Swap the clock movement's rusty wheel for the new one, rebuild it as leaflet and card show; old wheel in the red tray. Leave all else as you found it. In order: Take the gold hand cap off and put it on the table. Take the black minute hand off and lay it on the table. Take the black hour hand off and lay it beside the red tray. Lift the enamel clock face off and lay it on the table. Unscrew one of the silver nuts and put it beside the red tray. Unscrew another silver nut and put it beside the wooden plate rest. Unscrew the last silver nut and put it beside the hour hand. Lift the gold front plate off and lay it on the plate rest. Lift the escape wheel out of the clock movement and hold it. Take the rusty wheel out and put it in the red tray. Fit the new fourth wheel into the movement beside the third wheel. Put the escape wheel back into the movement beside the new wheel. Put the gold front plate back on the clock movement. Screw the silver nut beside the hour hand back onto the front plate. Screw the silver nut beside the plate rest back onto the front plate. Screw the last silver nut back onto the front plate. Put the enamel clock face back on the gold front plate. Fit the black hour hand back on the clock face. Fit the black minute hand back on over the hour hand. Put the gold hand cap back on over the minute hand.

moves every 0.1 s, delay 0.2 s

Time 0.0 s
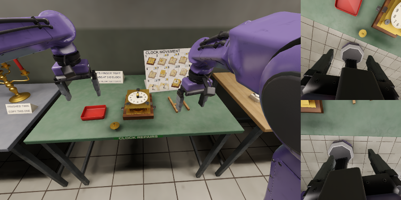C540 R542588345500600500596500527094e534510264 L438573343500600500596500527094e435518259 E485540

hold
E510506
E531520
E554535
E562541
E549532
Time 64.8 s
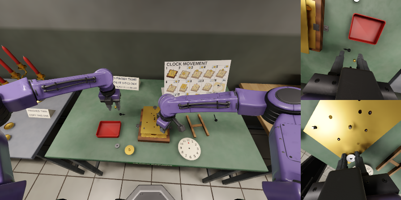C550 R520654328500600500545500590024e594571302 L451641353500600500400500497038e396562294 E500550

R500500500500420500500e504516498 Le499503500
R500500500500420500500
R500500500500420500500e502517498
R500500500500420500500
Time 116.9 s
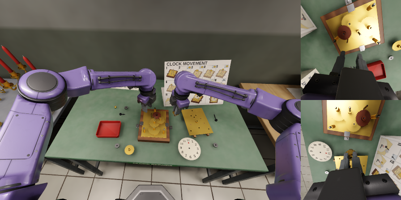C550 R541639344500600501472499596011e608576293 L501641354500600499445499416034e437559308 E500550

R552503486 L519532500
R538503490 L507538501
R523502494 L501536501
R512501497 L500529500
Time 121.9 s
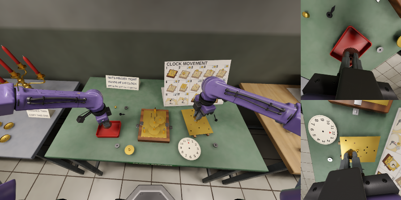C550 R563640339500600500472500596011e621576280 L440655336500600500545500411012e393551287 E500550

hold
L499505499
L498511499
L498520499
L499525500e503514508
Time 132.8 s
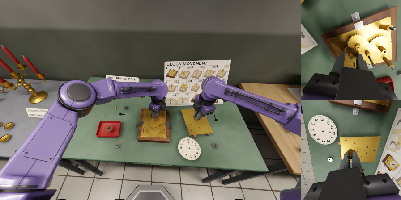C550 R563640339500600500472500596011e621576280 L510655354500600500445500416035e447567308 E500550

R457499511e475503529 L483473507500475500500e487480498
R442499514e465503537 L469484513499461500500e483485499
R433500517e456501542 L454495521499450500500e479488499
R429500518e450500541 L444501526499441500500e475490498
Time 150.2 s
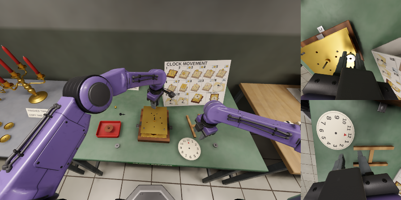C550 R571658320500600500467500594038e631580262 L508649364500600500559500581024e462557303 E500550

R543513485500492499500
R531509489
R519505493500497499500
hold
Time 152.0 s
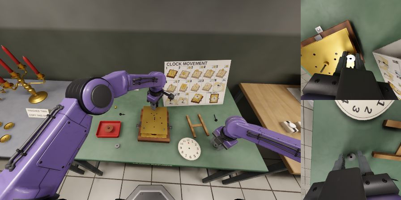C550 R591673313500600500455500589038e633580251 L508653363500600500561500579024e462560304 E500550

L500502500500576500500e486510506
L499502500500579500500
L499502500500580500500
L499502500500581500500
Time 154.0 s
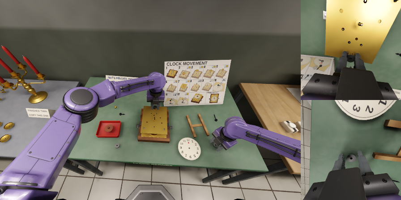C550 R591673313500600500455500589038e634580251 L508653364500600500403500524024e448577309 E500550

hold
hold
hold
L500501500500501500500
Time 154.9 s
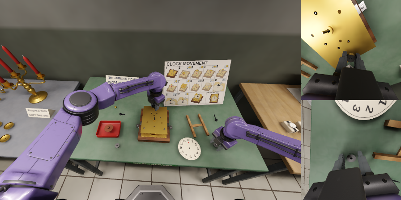C550 R591673313500600500455500589038e634580251 L508653364500600500434500575024e447579309 E500550

hold
hold
L500500500500486500500
L500500500500462500500
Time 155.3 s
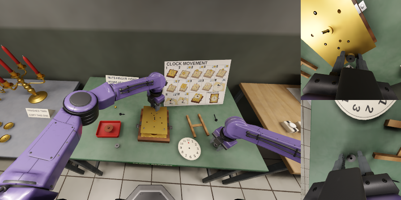C550 R591673313500600500455500589038e634580251 L508653363500600500434500575034e447579309 E500550

L500500500500440500500e503492500
L500499500500427500500
L499499500500422500500
L500499500500420500500e505491500
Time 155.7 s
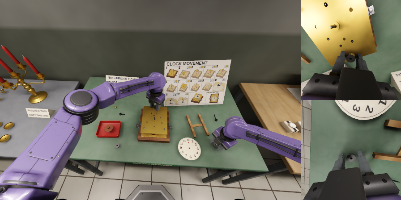C550 R591673313500600500455500589038e633580251 L508654364500600500409500542034e448577309 E500550

L500500500500420500500
L500500500500420500500
L499500500500420500500
L499499500500420500500e507487499
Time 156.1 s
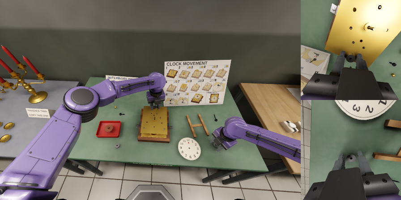C550 R591673313500600500455500589038e634580251 L508653364500600500410500456034e449573309 E500550

L500499500500419500500
L500499500500419500500
L499499500500419500500e507489498
L500499500500420500500
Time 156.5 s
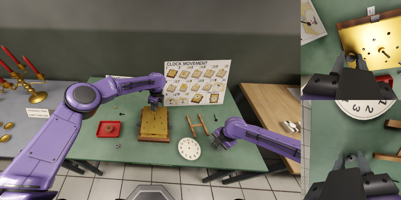C550 R591673313500600500455500589038e634580251 L508653364500600500478500402034e452569308 E500550

L499499500500420500500
L500500500500420500500
L500500500500420500500e512490496
L500500500500420500500
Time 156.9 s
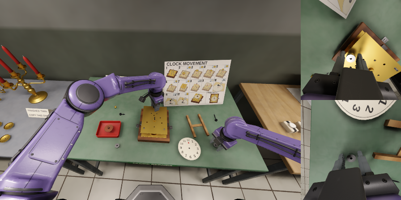C550 R591673313500600500455500589038e634580251 L508653364500600500562500422034e455565307 E500550

L500499500500420500500
L499499500500420500500e511492496
L499499500500419500500
L499499500500419500500
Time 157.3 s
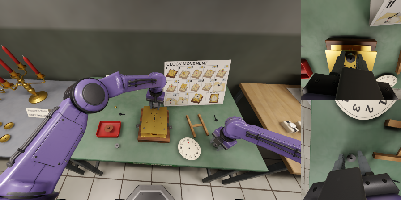C550 R591673313500600500455500589038e633580251 L508653363500600500600500500034e459562305 E500550

L500500500500433500500
L500499500500457500500
L500500500
hold
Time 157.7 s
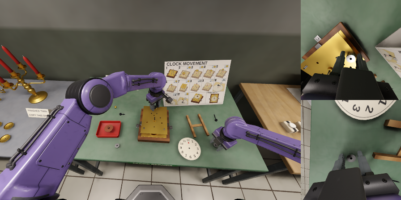C550 R591673313500600500455500589038e633580251 L508653364500600500567500574034e463560304 E500550

hold
hold
L500500500500500500467
hold
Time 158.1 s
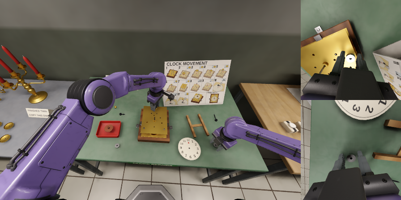C550 R591673313500600500455500589038e634580251 L508653364500600500559500581034e463560304 E500550

hold
hold
L500500500500504500500
L500500500500525500500
L500500500500549500500
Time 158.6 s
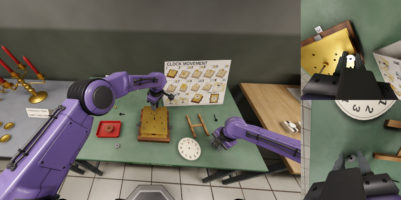C550 R591673313500600500455500589038e634580251 L508653364500600500559501581024e463560304 E500550

L500500500500568500500e485508506
L500500500500576499500
L500500500500579499500
L500500499499580499500
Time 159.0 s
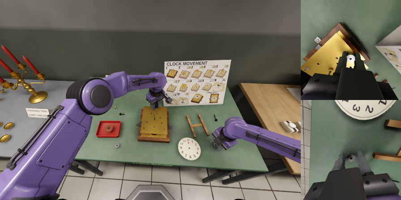C550 R591673313500600500455500589038e633580251 L508653364499600500591501541024e460562305 E500550

L500500499500580500500
L500500499500580500500
L499500499499580500500e488512504
L499500499499581500500
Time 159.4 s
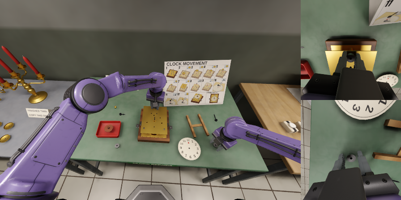C550 R591673313500600500455500589038e633580251 L508653364500600500589501455024e456564307 E500550

L499500500499581500500
L499500500499580500500e489514502
L499500500499580500500
L499500500499580500500
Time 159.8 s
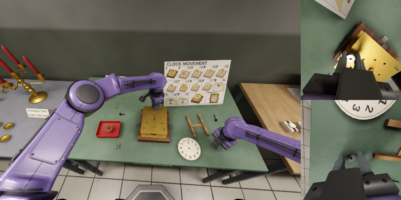C550 R591673313500600500455500589038e633580251 L508653364499600500520500402024e453569308 E500550

L499500500499580500500
L499500500499580500500e492513502
L499500501500580500500
L499500501500581500500
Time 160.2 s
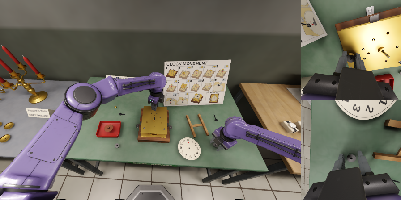C550 R591673313500600500455500589038e633580251 L508653364500600500436500423024e450572309 E500550

L500500501500581500500e496514501
L500500501500580500500
L500500501500580500500
L500500501500576500500
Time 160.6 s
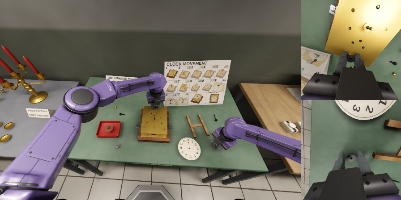C550 R591673313500600500455500589038e634580251 L508654364500600500400500503024e448577309 E500550

L500500501500556500500e498508500
hold
hold
hold
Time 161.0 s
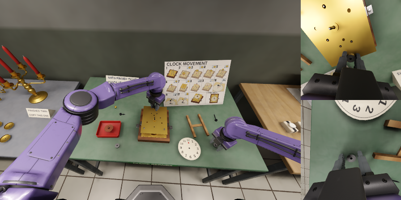C550 R591673313500600500455500589038e634580251 L508654364500600500430500571024e447579309 E500550

hold
hold
L501500501500500500510
L501500501500500500509
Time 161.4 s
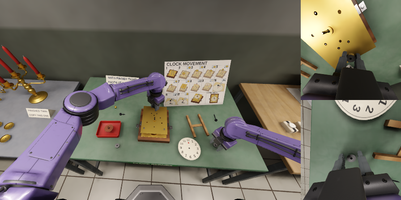C550 R591673313500600500455500589038e634580251 L508654364500600500434500575024e447579309 E500550

L501500500
hold
L500499499500486500500
L500499499500463500500
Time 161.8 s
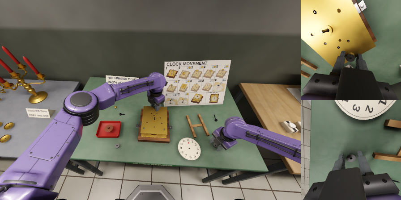C550 R591674313500600500455500589038e633580251 L508654364500600500434500575033e447579309 E500550

L500500500500440500500e503493500
L500500500500427500500
L500500500500422500500
L500499500500420500500e505490500
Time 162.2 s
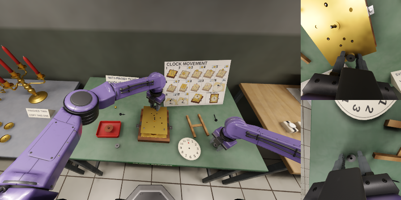C550 R591673313500600500455500589038e633580251 L508653364500600500409500542033e448577309 E500550

L500500500500420500500
L499500500500419500500
L499500500500420500500
L500499499500420500500e505489499
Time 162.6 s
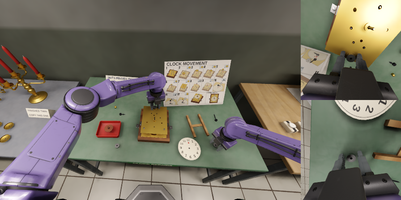C550 R591673313500600500455500589038e633580251 L508653364500600500410500456033e450574309 E500550

L500499499500420500500
L500499500500419500500
L500500500500419500500
L500500500500420500500e508489497
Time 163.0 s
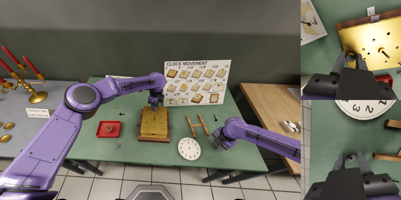C550 R591673313500600500455500589038e633580251 L508653363500600500478500402033e452569308 E500550

L499500500500420500500
L499500500500420500500
L499500500500420500500
L500499500500420500500e511490496
